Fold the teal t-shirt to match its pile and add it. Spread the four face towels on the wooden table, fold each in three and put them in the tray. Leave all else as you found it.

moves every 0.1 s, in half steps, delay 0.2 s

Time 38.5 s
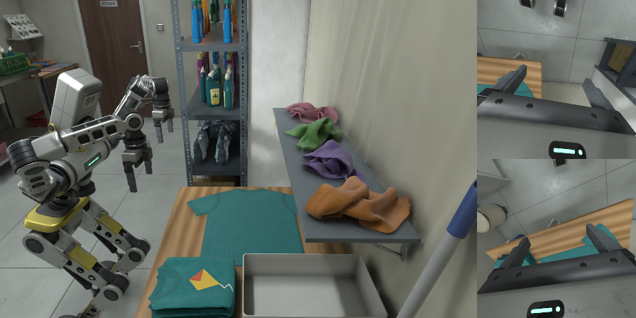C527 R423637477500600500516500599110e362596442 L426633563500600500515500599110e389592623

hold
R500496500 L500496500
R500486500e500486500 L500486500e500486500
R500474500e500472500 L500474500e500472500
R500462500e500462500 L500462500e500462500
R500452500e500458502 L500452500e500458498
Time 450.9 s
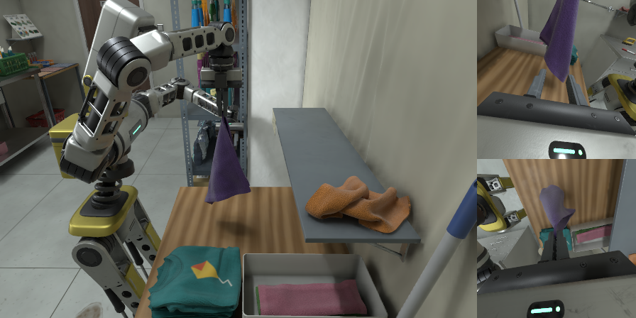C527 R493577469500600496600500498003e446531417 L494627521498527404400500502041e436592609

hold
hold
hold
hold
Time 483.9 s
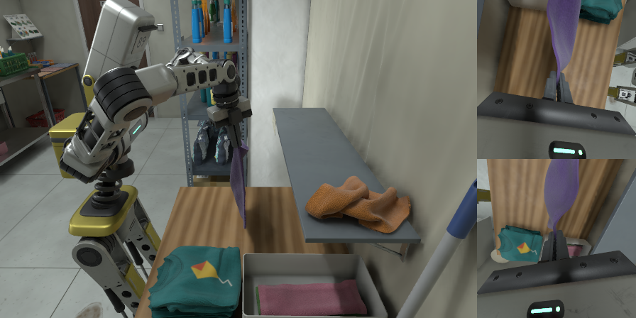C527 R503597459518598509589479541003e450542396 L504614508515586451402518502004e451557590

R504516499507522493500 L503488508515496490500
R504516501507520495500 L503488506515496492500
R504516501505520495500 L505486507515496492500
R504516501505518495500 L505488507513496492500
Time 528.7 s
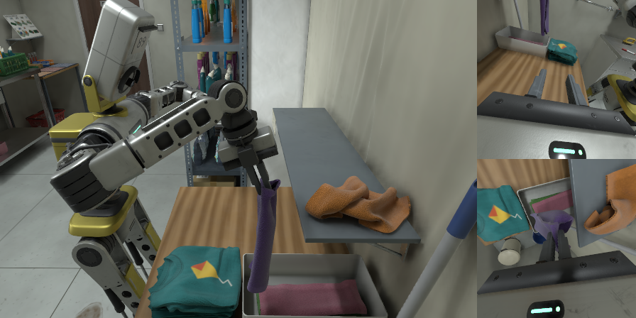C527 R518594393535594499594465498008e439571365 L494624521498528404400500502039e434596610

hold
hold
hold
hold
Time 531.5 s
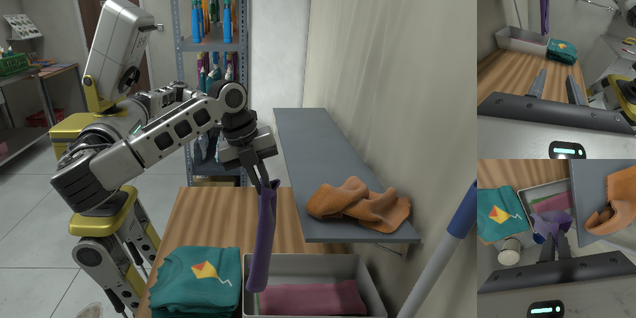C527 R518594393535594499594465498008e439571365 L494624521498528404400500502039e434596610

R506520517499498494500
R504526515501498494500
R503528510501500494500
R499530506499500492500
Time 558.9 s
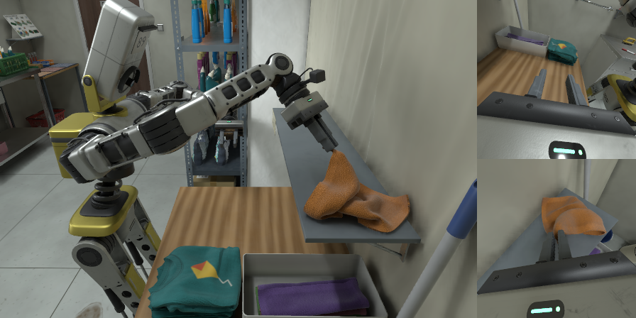C527 R557577411556570456437501422008e468561400 L494624521498528404400500502039e434596610

hold
R498492502498498500500
R493484505498496500500
R489474509498496498500
R489468511499494496500
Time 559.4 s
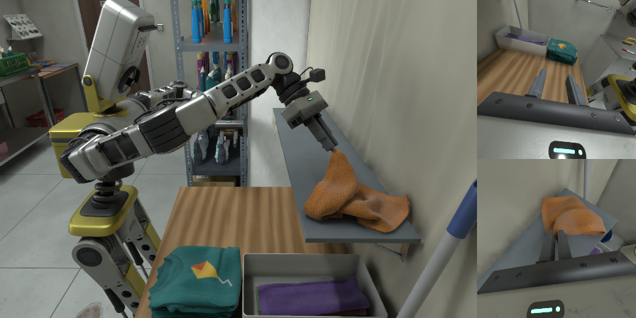C527 R557577411556570456437500422008e468561400 L494624521498528404400500502039e434596610

R487462510499494496500
R484460512496494497500
R484460514496492497500
R484460516496492497500
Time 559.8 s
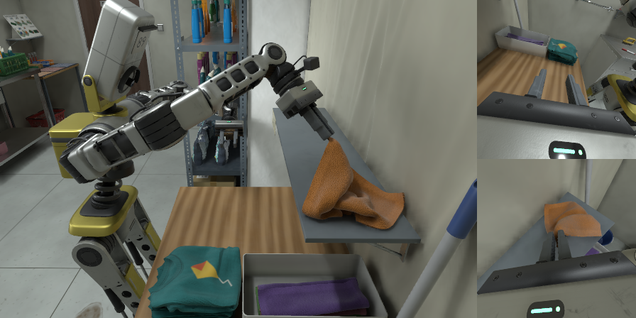C527 R555570413559568457441501419008e466558399 L494624521498528404400500502039e434596610

R484458514499494496500
R484458514499494496500
R484458514497492496500
R484460516496492497500
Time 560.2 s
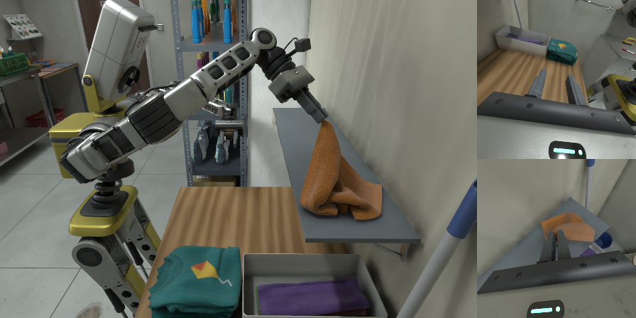C527 R551562416562566458445500417006e463554400 L494624521498528404400500502039e434596610

R484458516498492498500
R484454516498492498500
R484450514499492496500
R484450516499494496500
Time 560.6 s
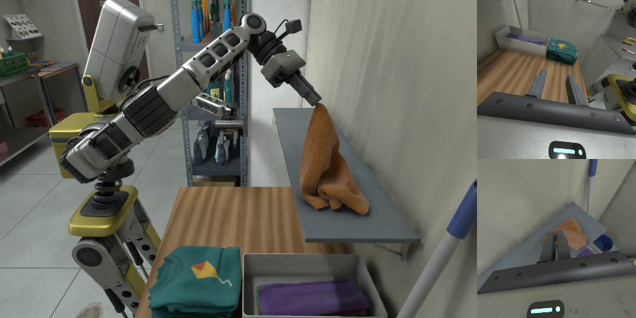C527 R548553419566564461449499414006e461551401 L494624521498528404400500502039e434596610

R484450516500494498490
R484450516498492498500
R484450516499492496500
R484452518499492496500
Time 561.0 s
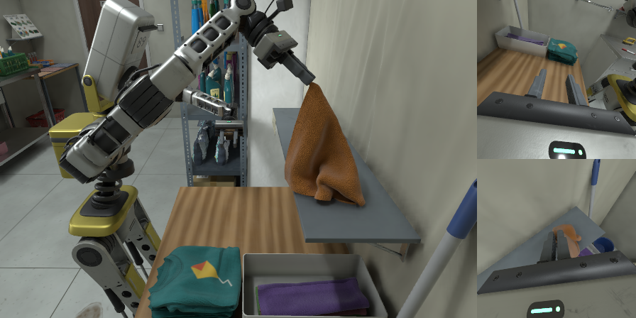C527 R544541423570562464454500411005e459546403 L494624521498528404400500502039e434596610

R484454518498492498500
R482460518498492498500
R481466520499492496500
R482472518499492496500
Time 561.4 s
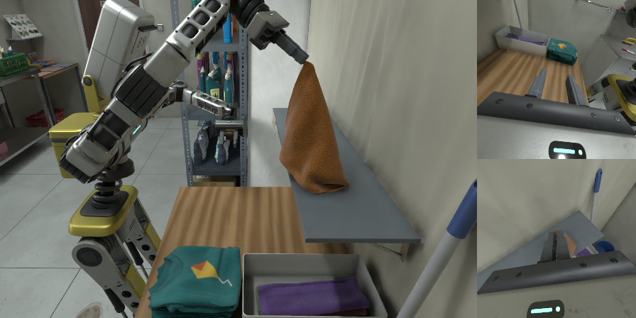C527 R540531427574560468460500408005e457542407 L494624521498528404400500502039e434596610

R479478519498492498500
R477486521500492500500
R475496525499492504500
R472504527501490508500
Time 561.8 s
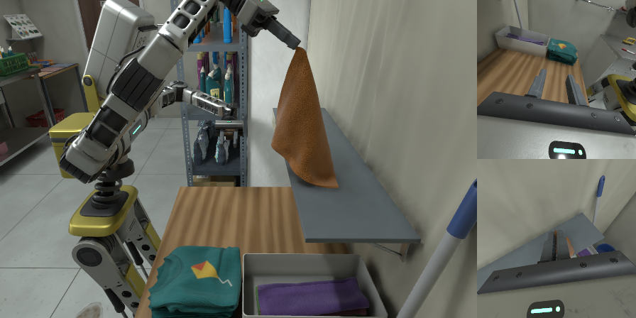C527 R536524431577557471465500406005e454539408 L494624521498528404400500502039e434596610

R470508530503490510500
R466512530503490510500
R463516534503490510500
R463518534504490513500
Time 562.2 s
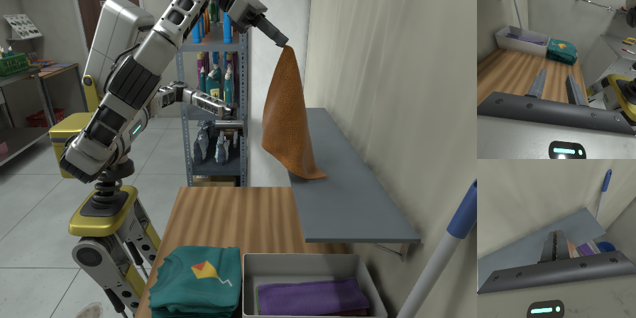C527 R531524436576560476471499404004e453538408 L494624521498528404400500502039e434596610

R463520534502490512500e492494499
R463520535502490512500e486490496
R464520532502490512500e484490496
R466522530502490512500e484490496
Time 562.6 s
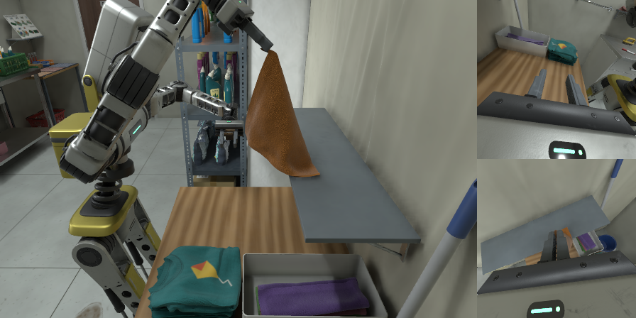C527 R523528443572567483478499403004e452538407 L494624521498528404400500502039e434596610

R470522526502492512500e486490498
R471522522502494514500e492494501
R473526521502494514500e492494501
R473528521502494516500e490492503
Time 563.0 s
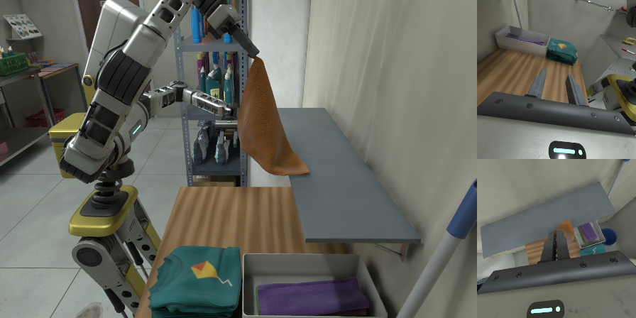C527 R515533450566574489485499401004e449535407 L494624521498528404400500502039e434596610

R473528521502496516500
R473530521502496516500
R475534519502496516500e500500500
R476536517502496516500e494496499
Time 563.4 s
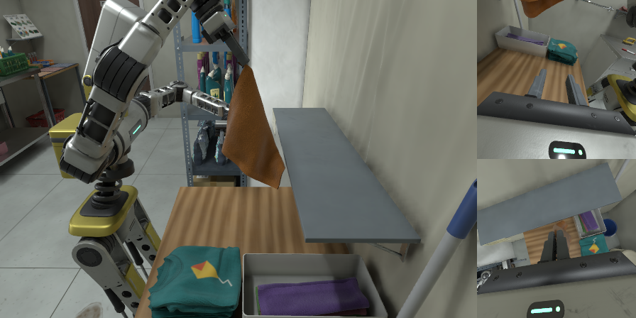C527 R509539455558581493489499401004e447534407 L494624521498528404400500502039e434596610

R476536517502496514500e496498497
R476538517500496514500
R478542517500496516500
R478542515502496516500
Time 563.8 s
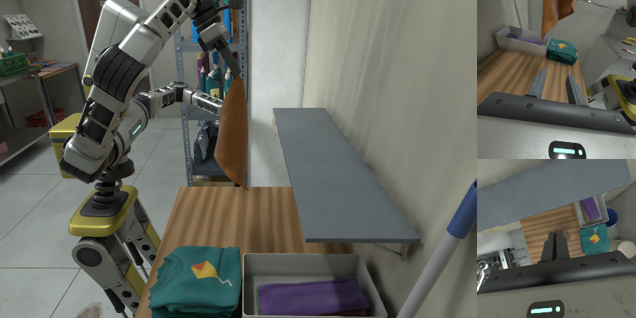C527 R503546459548588495491499400004e447534407 L494624521498528404400500502039e434596610

R478544513502496516500
R478546513502496516500
R480548514502496516500
R482548512502496516500
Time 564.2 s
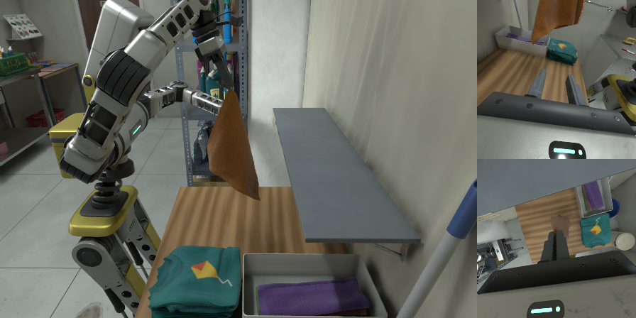C527 R499554462539592496494499400004e449536406 L494624521498528404400500502039e434596610

R485544508500498514500
R487540508500498512500
R489534507501498510500
R492526503501498508500
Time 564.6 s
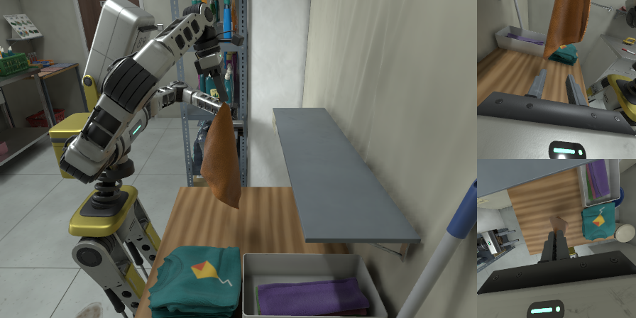C527 R495565464528596498497499400004e453540404 L494624521498528404400500502039e434596610

R496514501501498504500
hold
hold
hold
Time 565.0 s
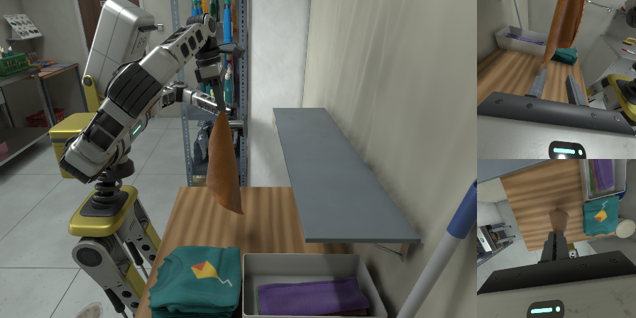C527 R493572466521598499498500400004e454542403 L494624521498528404400500502039e434596610

hold
hold
hold
hold
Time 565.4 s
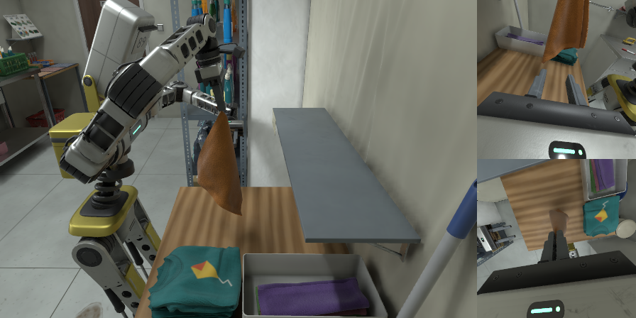C527 R493572466521598499498500400004e454542403 L494624521498528404400500502039e434596610

hold
hold
hold
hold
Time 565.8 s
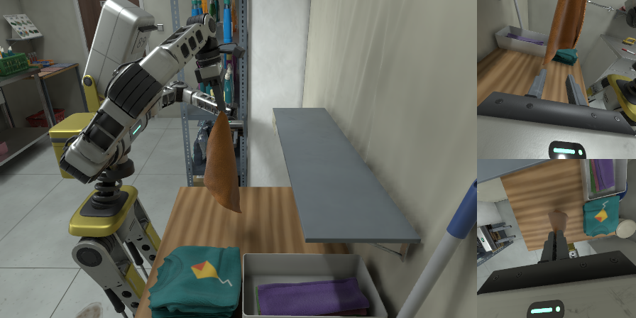C527 R493572466521598499498500400004e454542403 L494624521498528404400500502039e434596610

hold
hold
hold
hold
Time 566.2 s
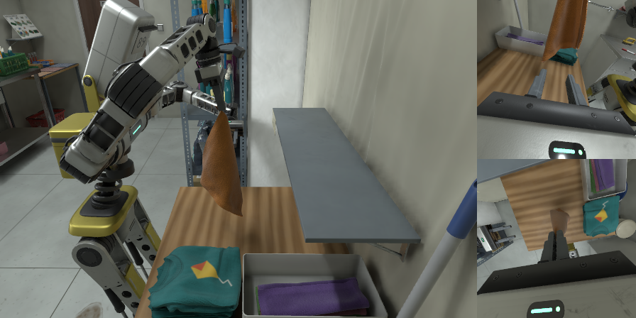C527 R493572466521598499498500400004e454542403 L494624521498528404400500502039e434596610

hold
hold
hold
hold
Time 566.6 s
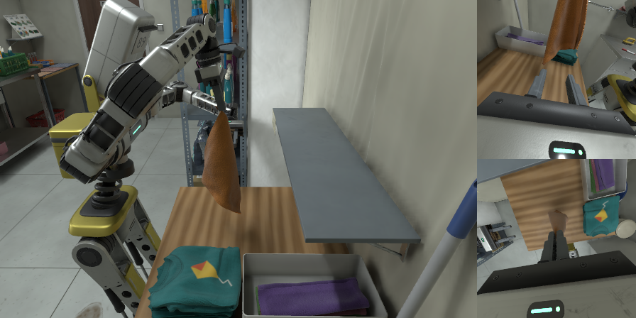C527 R493572466521598499498500400004e454542403 L494624521498528404400500502039e434596610

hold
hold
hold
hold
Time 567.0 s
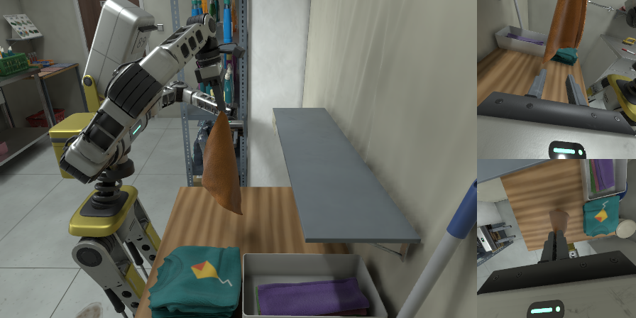C527 R493572466521598499498500400004e454542403 L494624521498528404400500502039e434596610

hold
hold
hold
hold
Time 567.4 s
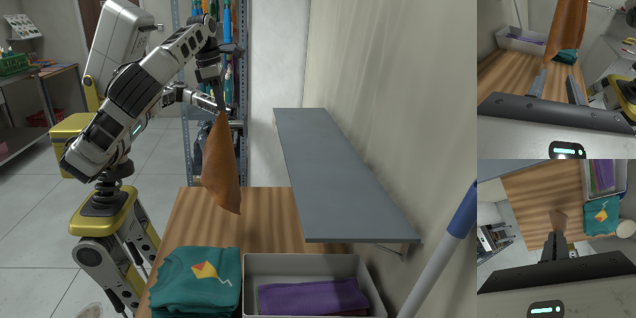C527 R493572466521598499498500400004e454542403 L494624521498528404400500502039e434596610

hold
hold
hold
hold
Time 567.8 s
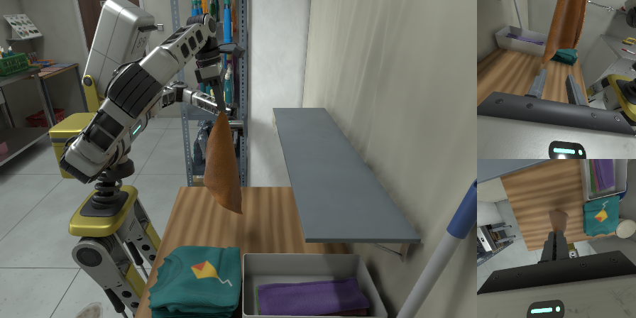C527 R493572466521598499498500400004e454542403 L494624521498528404400500502039e434596610

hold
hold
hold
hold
